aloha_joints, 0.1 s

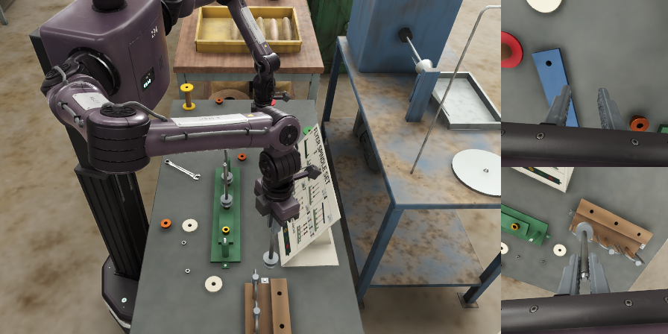R joints 113 41 -120 91 -75 16 -89, 532 -244 346, 0 -1 -100, 73 -68 1, 11. L joints 69 72 -118 96 -43 -11 -52, 342 404 71, 0 0 -100, 29 -96 0, 34. Torso joints 870. Base. Camera 621 -809 1124, -18 67 -72, 96 27 2
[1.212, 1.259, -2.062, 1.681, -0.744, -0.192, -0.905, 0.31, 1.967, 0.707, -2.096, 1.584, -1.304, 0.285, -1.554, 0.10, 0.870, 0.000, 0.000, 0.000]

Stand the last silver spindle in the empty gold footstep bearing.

[1.211, 1.257, -2.063, 1.680, -0.742, -0.192, -0.904, 0.31, 1.991, 0.698, -2.093, 1.751, -1.273, 0.265, -1.382, 0.00, 0.871, 0.000, 0.000, 0.000]
